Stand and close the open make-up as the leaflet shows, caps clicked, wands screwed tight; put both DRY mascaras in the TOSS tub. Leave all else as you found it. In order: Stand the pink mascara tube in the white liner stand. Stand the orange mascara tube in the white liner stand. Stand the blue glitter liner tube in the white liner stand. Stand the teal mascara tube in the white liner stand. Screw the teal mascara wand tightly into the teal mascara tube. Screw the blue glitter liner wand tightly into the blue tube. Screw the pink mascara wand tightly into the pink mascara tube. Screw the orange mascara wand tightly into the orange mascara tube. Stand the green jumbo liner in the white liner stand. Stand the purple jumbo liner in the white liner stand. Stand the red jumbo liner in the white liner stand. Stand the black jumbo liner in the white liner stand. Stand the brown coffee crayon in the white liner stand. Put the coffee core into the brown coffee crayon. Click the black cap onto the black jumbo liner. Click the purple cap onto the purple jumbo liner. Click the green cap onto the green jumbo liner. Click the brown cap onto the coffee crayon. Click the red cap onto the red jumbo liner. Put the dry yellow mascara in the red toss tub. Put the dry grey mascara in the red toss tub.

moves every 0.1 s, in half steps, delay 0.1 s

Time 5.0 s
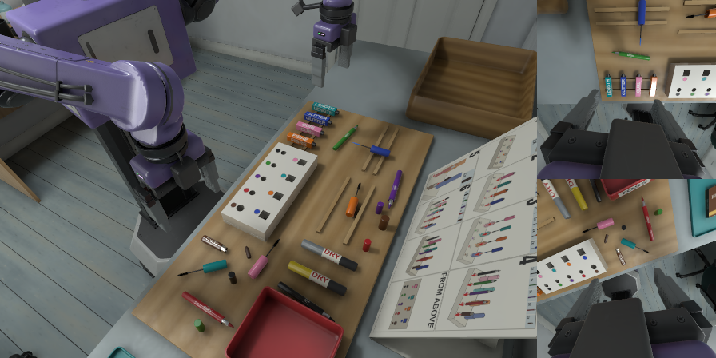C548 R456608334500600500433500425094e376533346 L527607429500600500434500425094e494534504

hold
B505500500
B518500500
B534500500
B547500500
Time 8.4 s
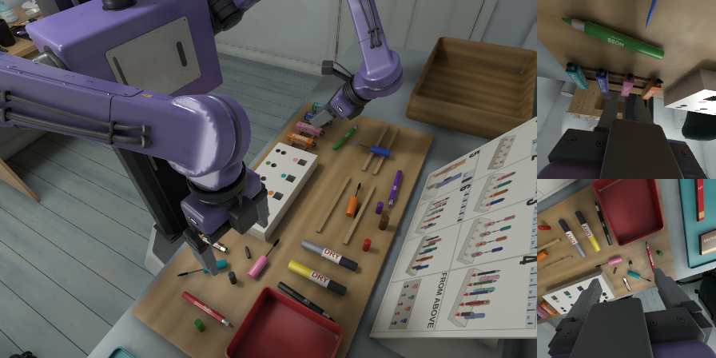C548 R478608315500600500433500425094e397533327 L518636422444576533449500414030e524544467

L501558501e515534490
L500548500
L500530500
hold
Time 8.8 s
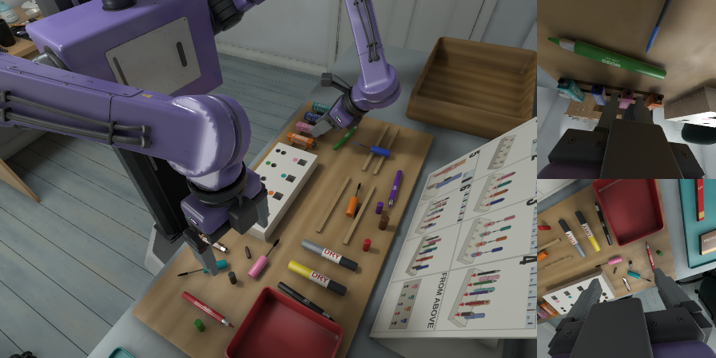C548 R478608315500600500433500425094e397533327 L518645422444577532450500413030e526549465

hold
hold
L500500500500500500470
hold
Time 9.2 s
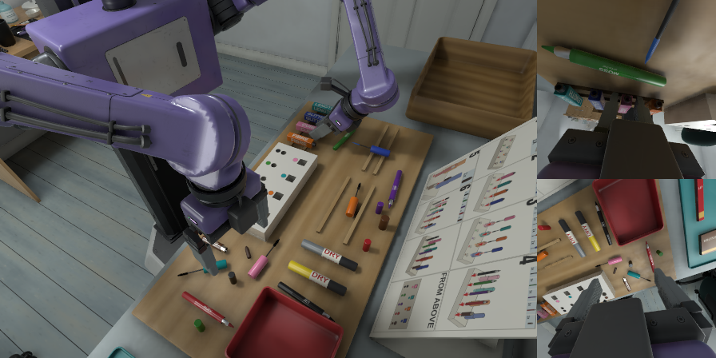C548 R478608315500600500433500425094e397533327 L518646422445577532450500413030e526549465

hold
hold
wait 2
L500470497494502500500
L497438492484508502500
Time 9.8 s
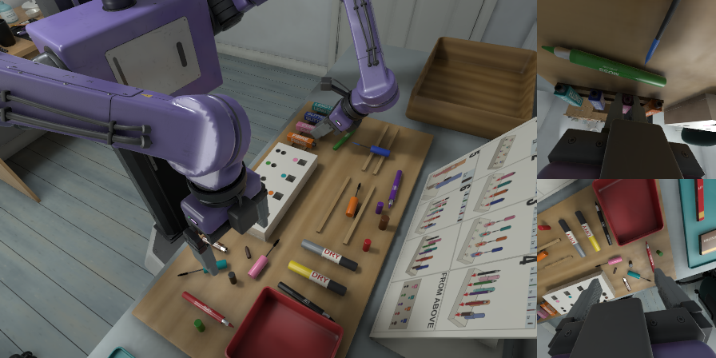C548 R478608315500600500433500425094e397533327 L518645422445577532450499413017e526549465

L491412475459520505500
L482406458432536510500e494490596
L477410445413546511500e500516613
L477420440403550510500
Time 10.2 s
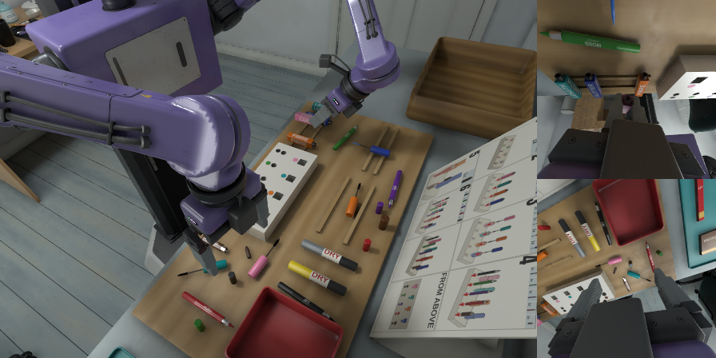C548 R477608315500600500433500425094e397533327 L516631416446583515437472427017e525546479

L479436438401552503500
L477452437399552495500
L477464437401552486500
L477472437402552478500
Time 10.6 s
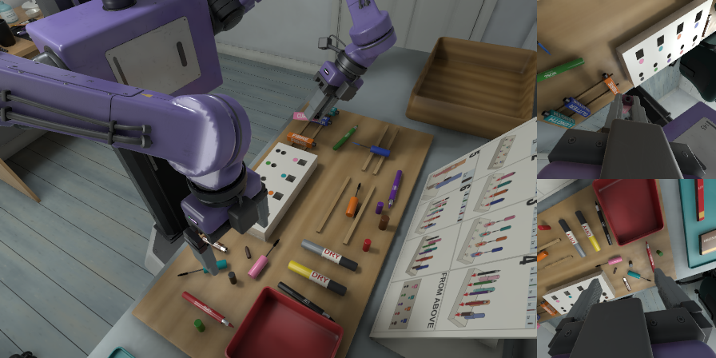C548 R478608315500600500433500425094e397533327 L513622406447583484421444474017e525554494

L480482437403550469500
L481494438404548461500
L481512438407546453500
L482524441410542450500
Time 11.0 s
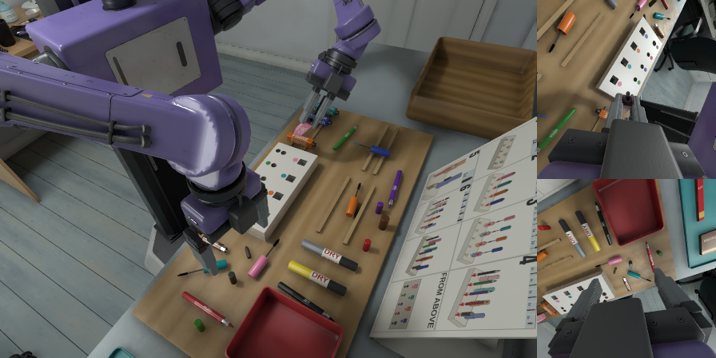C548 R478608315500600500433500425094e397533327 L509620396454576455411462525017e524563503

L483528448422536454500
L486524459438528461500
L491514475461516474500
hold
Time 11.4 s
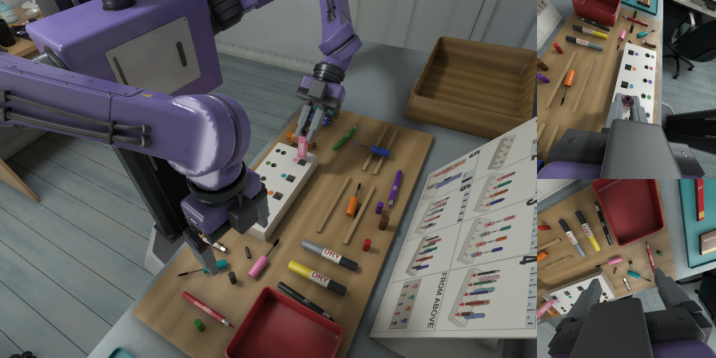C548 R478608315500600500433500425094e397533327 L507623389461566436413495549017e524569506

hold
hold
L500502500
hold
L500504500
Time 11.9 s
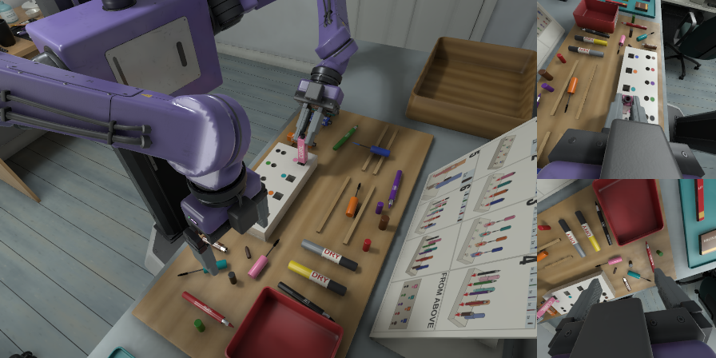C548 R478608315500600500433500425094e397533327 L507624388462564433413501550017e524570506

L499508501500502503500
L497512500
L497516500
L499514499
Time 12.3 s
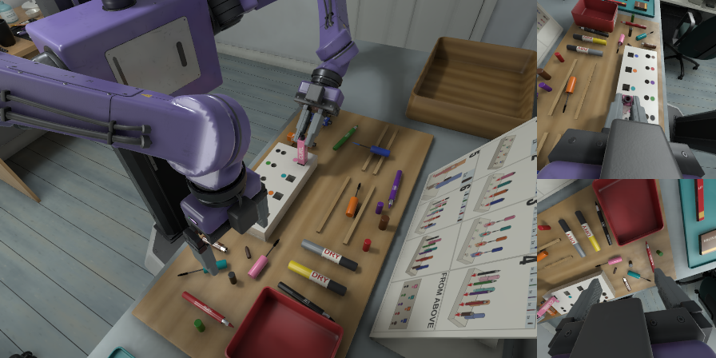C548 R478608315500600500433500425094e397533327 L507626388461564434414500551017e524570506

L500510500
hold
hold
hold
L499512501
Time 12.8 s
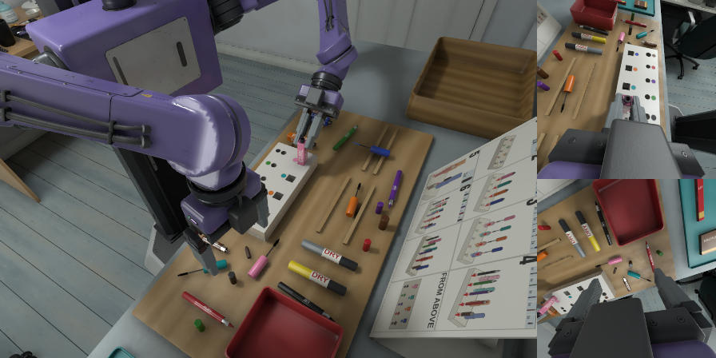C548 R478608315500600500433500425094e397533327 L507627388461564434414500551017e524571505

L499524501
L500532500
L500532500
L500524500
